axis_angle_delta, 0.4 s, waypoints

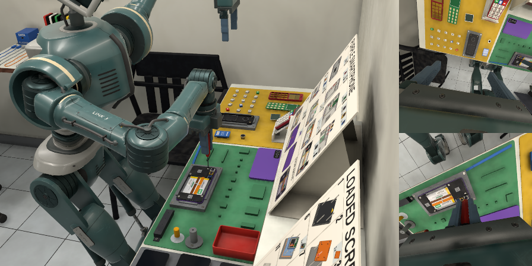R 375 -13 94, 0 1 -100, 17 99 1, 14. L 365 337 321, 0 0 -100, 0 -100 0, 110. Base. Camera 698 -992 759, -28 81 -51, 95 29 -7

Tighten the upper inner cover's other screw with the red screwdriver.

right position: 0.0 0.0 -0.2; rotation: -0.02 -0.06 -1.00 2.2; gripper: 0.0
left position: 0.0 0.0 0.0
base: -0.1 0.0 0.0
